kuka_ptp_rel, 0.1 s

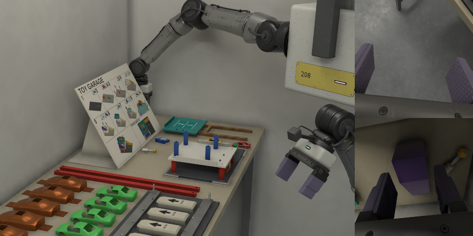R joints 7 100 -71 66 139 -42 -86, 172 -810 67, 1 0 -100, 53 -85 0, 50. L joints 14 6 -4 131 16 -110 -5, 466 198 181, 54 -19 -82, -34 -94 0, 94. Torso joints 422. Base. Camera 1451 893 724, -62 -72 -31, -76 65 2

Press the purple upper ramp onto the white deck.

R: PTP_REL {A1 -0.11, A2 -1.32, A3 0.00, A4 -1.08, A5 -0.59, A6 0.40, A7 -0.12}
